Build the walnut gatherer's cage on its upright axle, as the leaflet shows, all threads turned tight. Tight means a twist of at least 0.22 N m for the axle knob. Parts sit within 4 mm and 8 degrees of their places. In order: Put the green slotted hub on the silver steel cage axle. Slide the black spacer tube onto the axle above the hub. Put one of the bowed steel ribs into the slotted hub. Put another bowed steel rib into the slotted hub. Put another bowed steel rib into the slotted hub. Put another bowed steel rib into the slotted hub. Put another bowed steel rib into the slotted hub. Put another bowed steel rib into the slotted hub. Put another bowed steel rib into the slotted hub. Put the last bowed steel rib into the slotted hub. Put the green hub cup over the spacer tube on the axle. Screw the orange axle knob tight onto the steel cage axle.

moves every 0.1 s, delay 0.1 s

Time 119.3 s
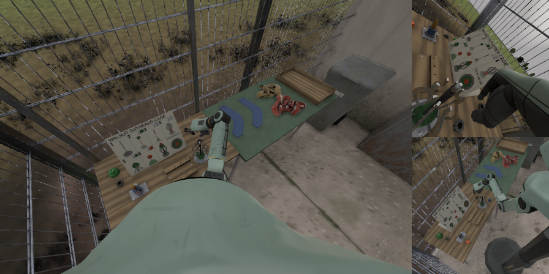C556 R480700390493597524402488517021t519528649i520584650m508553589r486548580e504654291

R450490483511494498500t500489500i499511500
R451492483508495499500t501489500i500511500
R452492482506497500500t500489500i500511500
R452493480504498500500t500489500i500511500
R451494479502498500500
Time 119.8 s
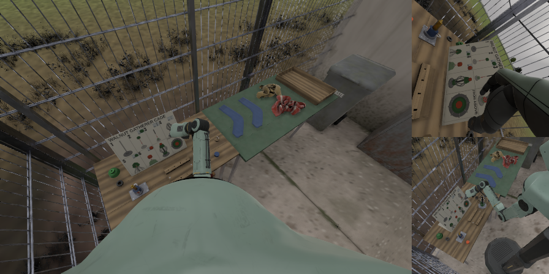C556 R452695380493592538401490508048t519511649i519602650m508553589r486548580e495660277

R452495479
R452496479500500501500
R452496479499501501500
R453497478497501501500
R453497477496502502500
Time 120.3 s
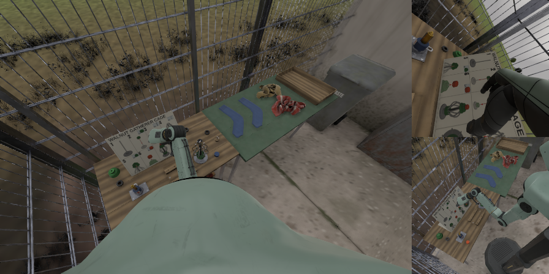C556 R426693368494593537401490508053t519507649i519606650m508553589r486548580e488661271

R453497478496502502500
R454498478496501501500
R453498478497501501500
R453499478498501502500
R453500478
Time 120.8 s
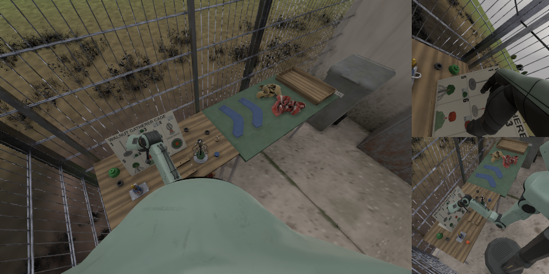C556 R399692356493595531401489512053t519507649i519606650m508553589r486548580e481660270

R452501479
R451502480501499500500
R451503481504498500500
R451505481507496499500
R451509483511494498500
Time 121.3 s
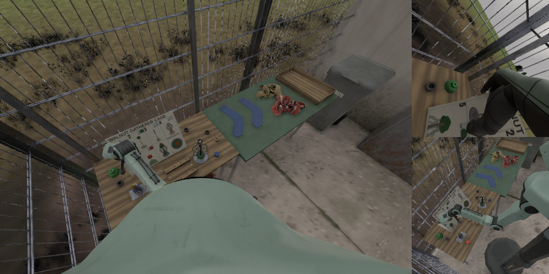C556 R372694345494593536401490509053t519507649i519606650m508553589r486548580e469658270

R452514486516492497500
R454522489521489497500
R458529492524487496500
R468534495520489497500
R479537497514493498500
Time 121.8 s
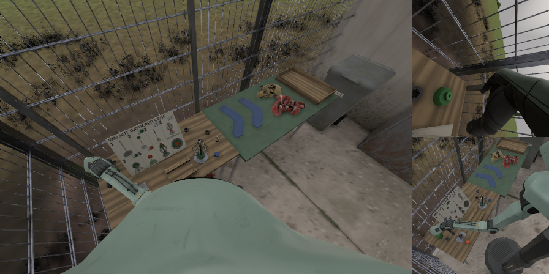C556 R348706341491576565401498488053t519507649i519606650m508553589r486548580e458654268

R490531499508496499500
R497521500503498500500
R501511500501499500500
R502504500
hold
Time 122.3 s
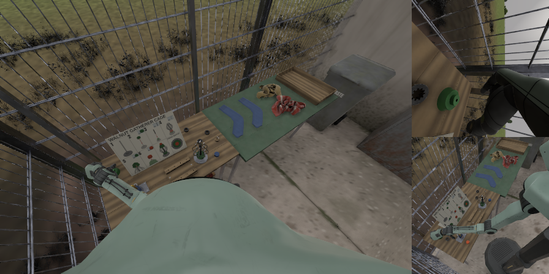C556 R345716340489570570401500484053t519507649i519606650m508553589r486548580e454652268

hold
R500500501
hold
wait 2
R500502500
R500509500e501509500
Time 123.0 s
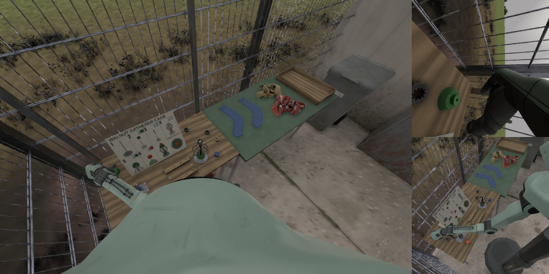C556 R345716340489571570401500484053t519507649i519606650m508553589r486548580e454652269

R500517500e501519500
R501522500e501523500
R500522500e500521500
R500519500e501521500
R500512500e501515500
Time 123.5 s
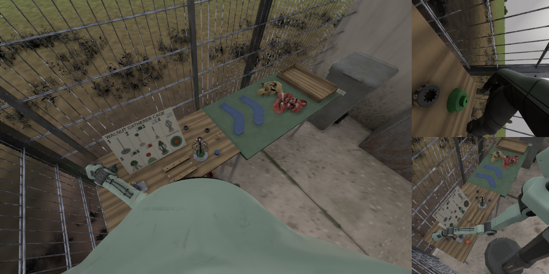C556 R345717340489571570401500484053t519507649i519606650m508553589r486548580e454653269

hold
hold
hold
hold
R500511500t500501500i500501500
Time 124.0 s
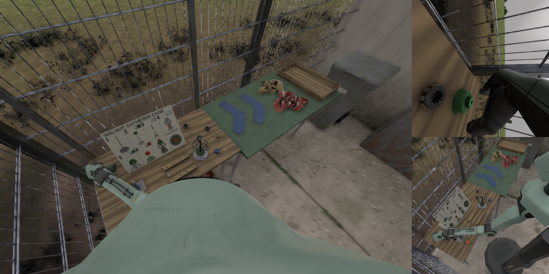C556 R345716340489571570401500484053t519507649i519606650m508553589r486548580e454652269

R499523500t500505500i500497500
R499525500
R499520500t500504500
R500511499t500504500i500497500
R500502500t500504500i500497500
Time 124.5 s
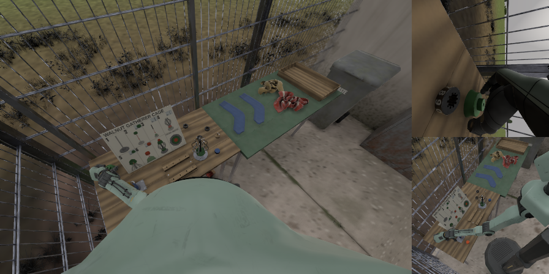C556 R345726340489571570401500484047t519512649i519603650m508553589r486548580e450649271

Rt500504500i500497500
Rt500504500i500496500
Rt500504500
Rt500504500i500496500
Rt500504500i500495500
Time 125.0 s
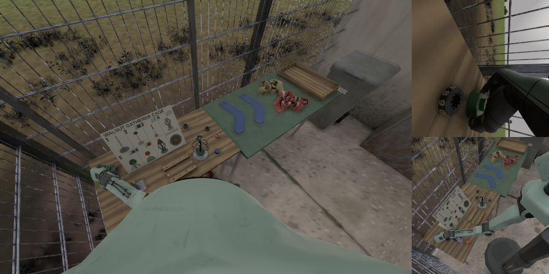C556 R345726340489571570401500484038t519518649i519598650m508553589r486548580e450649271

Rt500504500i500495500
Ri500495500
R501497499t501506499i501493499m500500499
R502487499t501517497i502483497m500500496r500500497
R506477497500501500500t502527494i503474494r500500496
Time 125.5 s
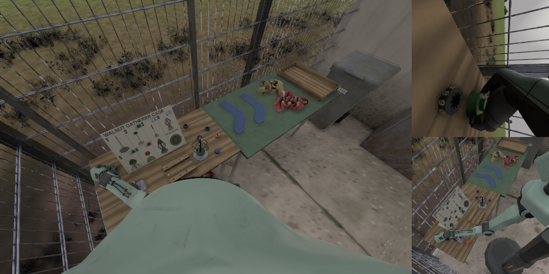C556 R345725340489571570401500484033t520520649i520593650m508553589r486548579e452651270

R512471495500502500500t502528494i503474494m500500496
R517470492500502500500t502529493i504472494m500500496r500500497
R519469491500503500500m500500496r500500497
R522467489500504500500m500500496r500500497
R526465488501504500500m500500496r500501497
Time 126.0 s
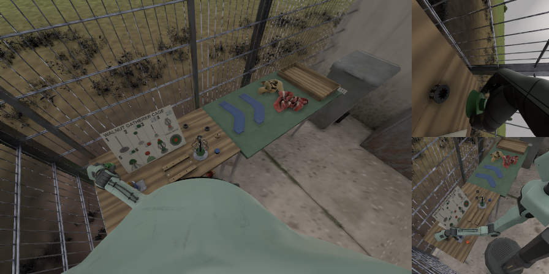C556 R353709336491571570401500488032t520522648i520592650m508553582r486549574e465658262

R531463489501504500500r500501497
R535462492500505500500m500500497r500501497
R539465496500505499500
R542469501500505499500m500501498r500501498
R544473506500505499500
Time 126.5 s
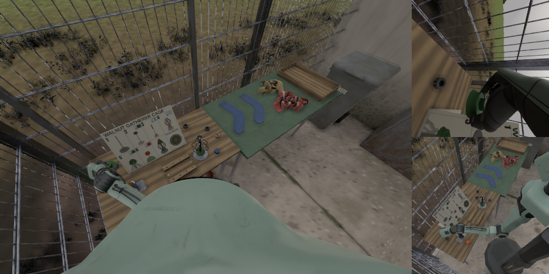C556 R372689332496571571400499495032t520522648i520592650m508553577r486550569e480663255

R546476510500505499500
R548480513501505499500r500501499
R549483516501505499500
R548485519500505499500
R548487521500505500500
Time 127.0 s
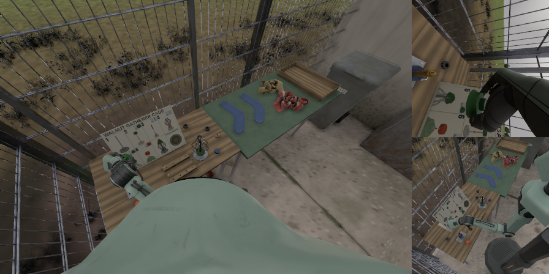C556 R398677338502571571400499503032t520522648i520592650m508554576r486551568e491665250

R549489521500504500500
R549489520500504499500
R549490520501504499500
R549491520501504499500
R550491519500504499500
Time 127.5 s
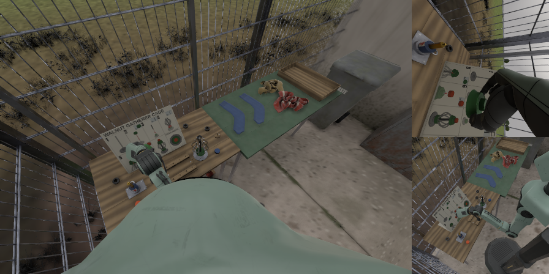C556 R425671348506571571400499509032t520522648i520592650m508554576r486551568e497665245

R550492519500504499500
R550493518500504499500
R551494518500504499500
R551495517500504499500
R551495517500504499500
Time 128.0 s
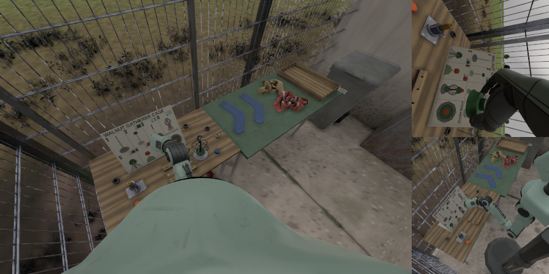C556 R453667358510571570401499515032t520522648i520592650m508554576r486551568e498665245

R552497517500504499500
R552499516500504500500
R550501516500504500500
R547505515500504499500
R536512511
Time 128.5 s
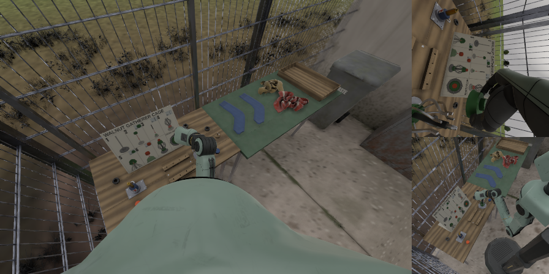C556 R481666366514571569402499521032t520522648i520592650m508554576r486551568e498665250

R524518508500502499500
R511519504500502499500
R503518500
R500511499
hold
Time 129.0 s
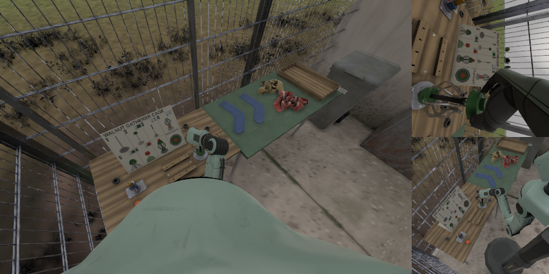C556 R490675369516571569403500523032t520522648i520592650m508554576r486551568e498665248

hold
hold
hold
R500501501499500500500
R501503502497500500500
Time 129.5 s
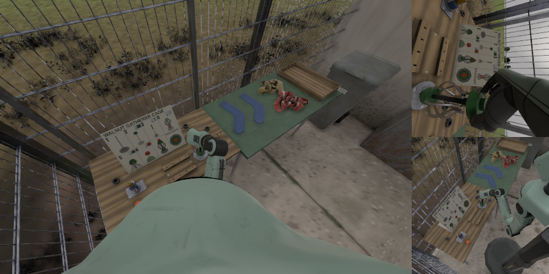C556 R490675369516571569403500523032t520522648i520592650m508554576r486551568e498665248

R501504502
R501503501
R500503500
R500504500
R500504500
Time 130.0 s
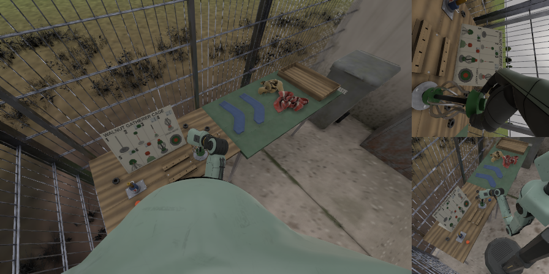C556 R490678369516572567403501523032t520522648i520592650m508554576r486551568e499665249

R500505500
R500506501
R500506500
R500505500
R500505500
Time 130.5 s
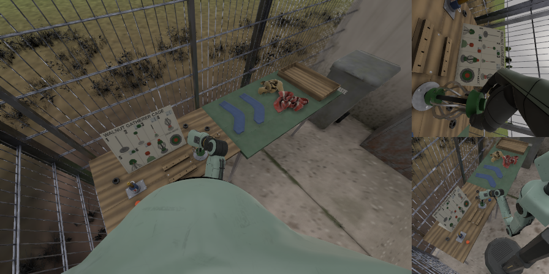C556 R490681369517572567403501523032t520522648i520592650m508554576r486551568e498665248

R500505500
R500506500
R500508500
R500508501
R500505501
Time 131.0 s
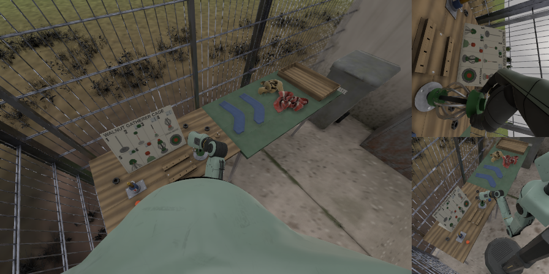C556 R490684369516572567403501523032t519522648i520592650m508554576r486551568e498665247

R500504500
R500503500
Rt504529494i503472494
hold
hold
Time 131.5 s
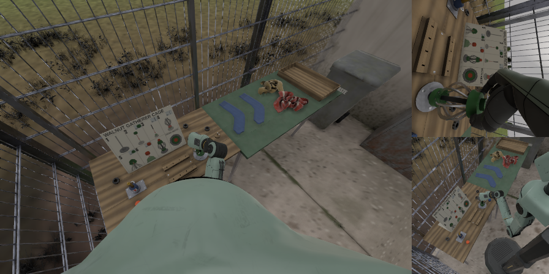C556 R490685369517572567403501523032t520522649i520592650m508554576r486551568e498665246

hold
R500502500t501515498i501486498
Rt500500499i501500500
R500502501t500499500i500501500
hold
Rt501500500i500501500
R500500500t501500500
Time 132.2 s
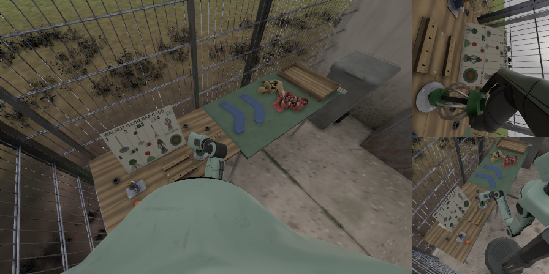C556 R490685369517572567403501523036t519519649i520594650m508554576r486551568e498665246

R500498499t500496500i500504500m500500501r500500501
R500495498t500491500i500508500m500499506r500498505
R499488496t500493500i500506500m500498509r500499506
R498482493t500497500i500502500m500499509r500499506
R493482487i500498500m500500507r500499506
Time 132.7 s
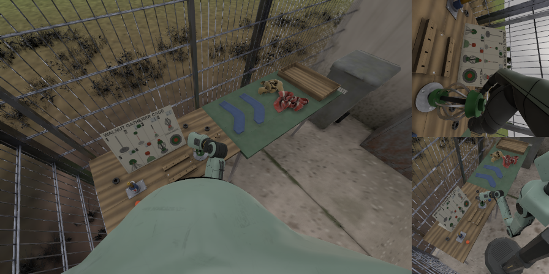C556 R490682368516572567403501523046t520512649i520602650m508552584r486550573e498665246

R485486482499500500500r500499505
R475495474496498500500r500499504
R467503469493497501500m500500501
R462508467490497501500
R462509468489496501500
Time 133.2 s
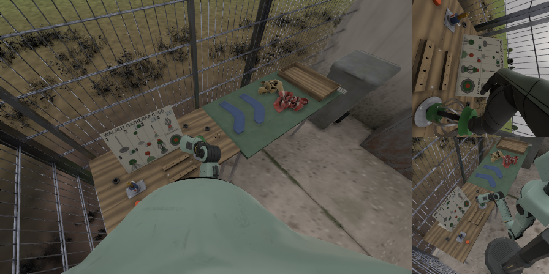C556 R477679355515577562402502521045t520512649i520600650m508552589r486549579e498665237

R462510468489495502500
R462510468489496502500
R461511467489496502500
R461511468489495502500
R462511468489495501500
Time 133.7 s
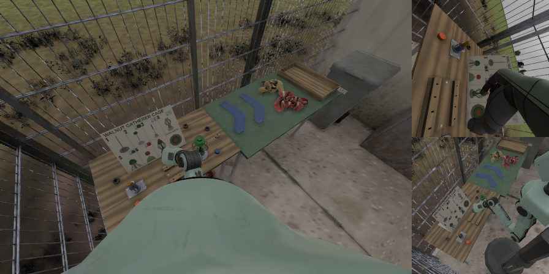C556 R455685336509589546401503513045t520512649i520600650m508552589r486548579e501664234

R461512469489496502500
R462513469489496502500
R462514468489495502500
R461515469489495502500
R462516469489496502500
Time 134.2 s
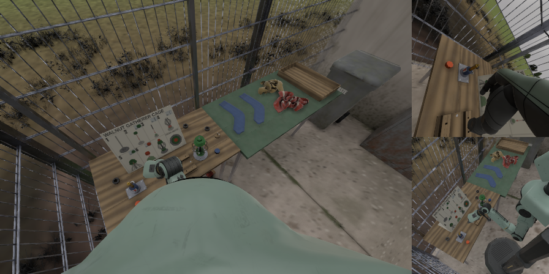C556 R434692317505596527400504504045t520512649i520600650m508552589r486548579e503665236

R463518470489496502500
R463520470489496502500
R464523470490496502500
R465525472491496502500
R469527475492497502500
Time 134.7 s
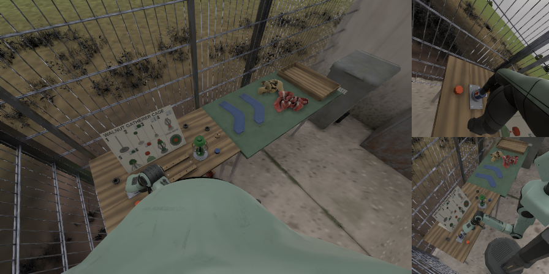C556 R414704299502600509400503496045t520512649i520600650m508552589r486548579e501665242

R474527479493498502500
R483524487495499502500
R492519494497499502500
R497510498
hold
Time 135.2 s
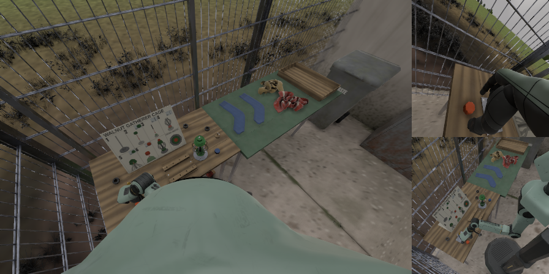C556 R404716290501600500400501493045t520512649i520600650m508552589r486548579e500665243

hold
hold
hold
R500508500t500504500i500496500
R500515500t500505500i500495500
R500518500t500505500i500495500
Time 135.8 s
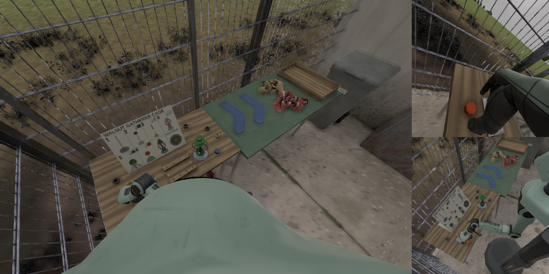C556 R404719290500600499400500493042t520514649i520597650m508552589r486548579e500665243

R500518500t500505500i500495500
R499517499t500504500i500495500
R499514499t500504500i500495500
R500507500t500504500i500495500
Ri500495500
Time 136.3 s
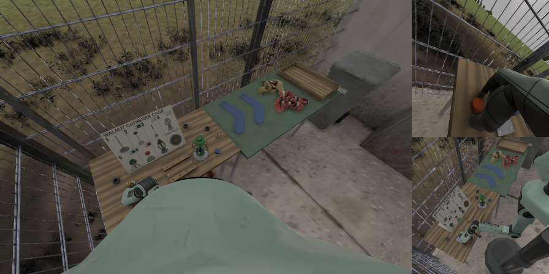C556 R403727290500600499400500493031t519521649i520590650m508552589r486548579e500665243

Rt500504500i500495500
Rt500504500i500495500
R500501500t500504500i500495500
Rt500504500i500495500
Rt500504500i501494500
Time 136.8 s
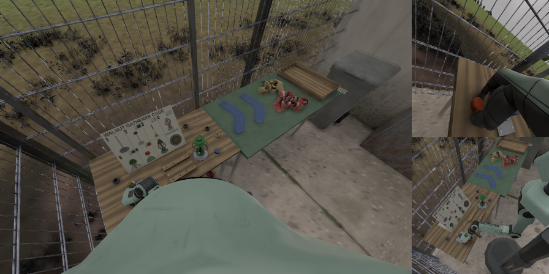C556 R403727290500600500400500493023t519526649i520584650m508552589r486548579e500665243

Rt500504500i501494500
Rt500504500i501494500
Rt500504500i501493500
Rt500501500i500497499
Rt500509498i501488497m500500499r500500499
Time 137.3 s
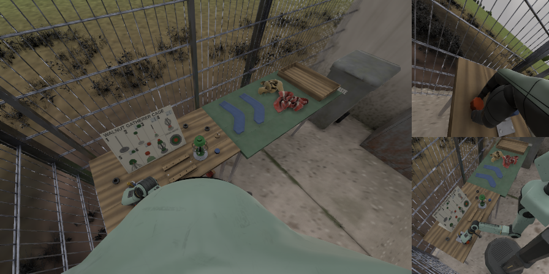C556 R403727290499600500400499493016t520531649i520579651m508552589r486548579e500665243

R501500500t501519495i503480494m500500496r500500496
R501489500t502526492i504474491
R501476501i504476491m500500496r500500496
R502462502t502525492i504475491m500500496r500500497
R504453504m500500496r500500497
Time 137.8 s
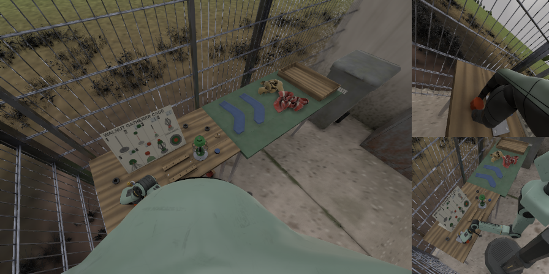C556 R404717291500600500400500493013t520533648i521577650m508553584r486549574e500665243

R509449508m500500496r500501497
R513450513
R519454518m500500496r500501497
R525460524
R531469529m500501497r500501497
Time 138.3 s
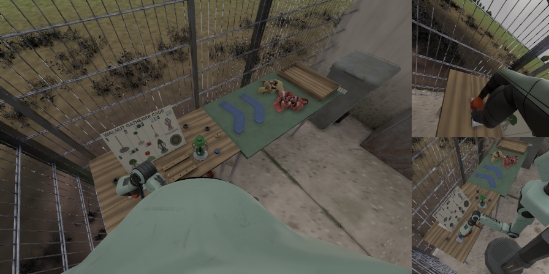C556 R413692299499600500400499493013t520533648i521577650m508553578r486550570e497665246

R535477533500500499500
R538484535500501499500
R539488536500502499500
R540489536500503499500
R540489536500505499500
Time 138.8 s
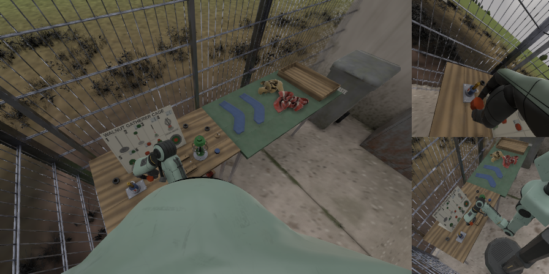C556 R433682317499600500400499496013t520533648i521577650m508554576r486551568e494665254

R539487536500508499500
R538486536500511499500
R538485536500514499500
R539484536500518499500
R539484536500520499500
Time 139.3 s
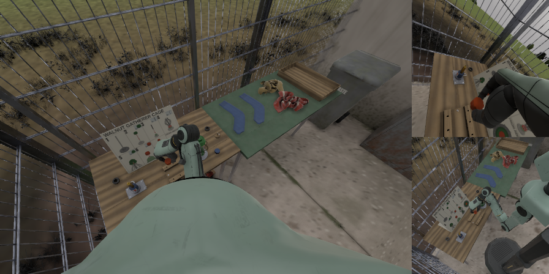C556 R455674337498600499402499519013t520533648i521577650m508554576r486551568e495663264

R539485536501521498500
R539488536501521498500
R539490537500521499500
R539492538500520500500
R539495537501520499500
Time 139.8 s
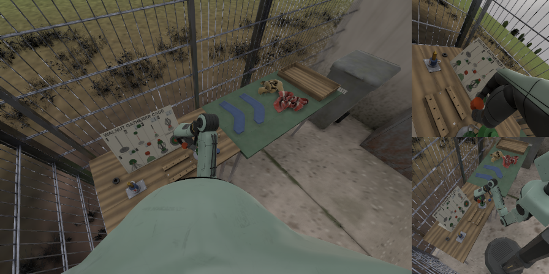C556 R476668356499600499417499555013t520533648i521577650m508554576r486551568e500661275

R537499535501519499500
R533503531501517499500
R523508521501512499500
R512511511501506499500
R505508505
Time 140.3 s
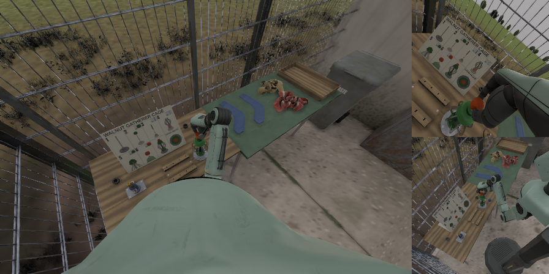C556 R490671370500600500433500574013t519533648i521577650m508554576r486551568e503659279

R501503502500501500500
hold
R500500500
hold
hold
R500500500501500500500
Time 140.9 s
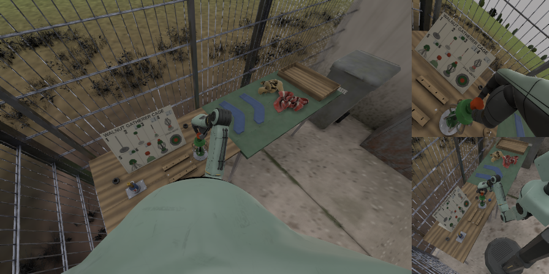C556 R491672370500600500434500575013t519533648i521577650m508554576r486551568e503659279

R500502500502500501500
R500503499502500503500
R500503499t503525492m500500499r500501499
R501503500
R500504500
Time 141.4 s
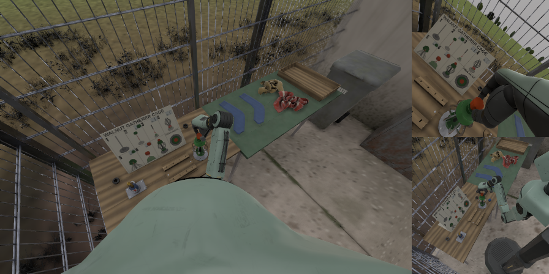C556 R491673370497600502434496575013t520533648i521577650m508554576r486551567e503660277

R499505500
R499505500
R500504500500501500500
R501503500500506500500
R500501499500512500500
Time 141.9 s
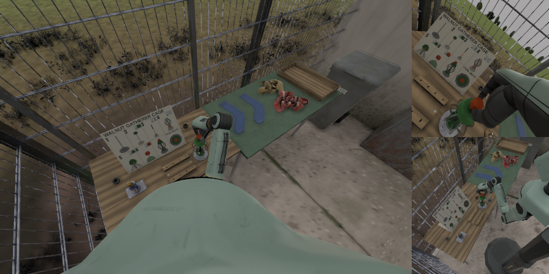C556 R491675370497600502437496577013t520533648i521577650m508554575r486552567e503660275

R500500499500520500500
R500501499500527500500
R500500499500531499500
R500500499500533499500
R500501499500533500500
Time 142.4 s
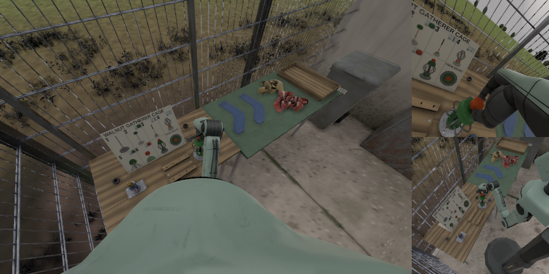C556 R491675370498600503482497598013t519533648i521577650m508554575r486552567e499663266

R500500499500532500500
R500500500500528499500
R499500500500523499500
R499500500500515500500
R500500501500508500500
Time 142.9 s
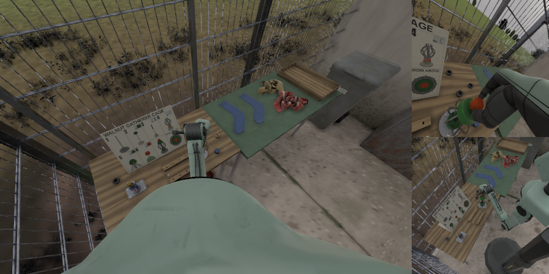C556 R491675370500600504529496596013t519533648i521577650m508554575r486552567e496663264

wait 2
Rt503519495i503481494
R500499501t501507499i501494499
R499499501t500499500i500501500
R498499501
R498499502i500501500
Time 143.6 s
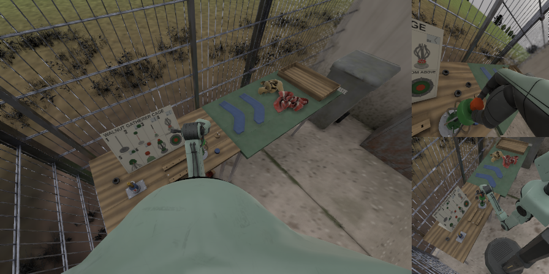C556 R491675370500600504531496595017t518530649i520578650m508554575r486552567e495663264

R499499504t501500500
R494500510500496500500t501499500i499503500
R489500517500492500500t502496500i499507500m500499504r500499504
R491499522500491500500t503496499i499509499m500499507r500498506
R497500524500491500500m499501508r500499506
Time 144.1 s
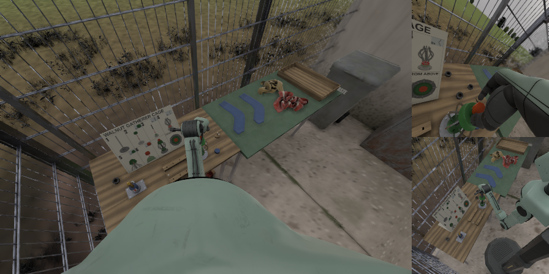C556 R488675375500600503524497597029t518520649i520584650m508553578r486551569e495662270

R504500522500490500500t501504499i500503500m499500507r500499507
R510499518500490500500t498507499m500500506r500499506
R517499509500490500500t495508499m500500503r500499505
R521500500500489500500t491506500m500500503
R518502490500489500500t489500500
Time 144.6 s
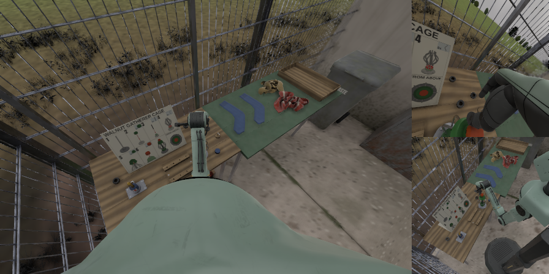C556 R491675383500600503507497600023t528528647i520589650m508553587r486549579e498660276

R512503482500490499500t489493501
R502502479500490499500t493489502m500500501
R494501480499489500500t497488502
R487501484499489500500t501491501
R483501490500490500500t503495501
